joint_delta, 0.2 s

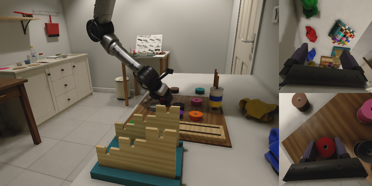R joints -30 38 -59 103 37 -58 76, -127 -140 32, -56 32 -77, 51 86 0, 52. L joints 56 15 -41 79 45 -115 39, 606 135 401, 0 0 -100, 0 -100 0, 94. Torso joints 586. Base. Camera 654 6 356, -88 -31 -35, -32 95 -6

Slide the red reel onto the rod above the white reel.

R500500500500500500500496
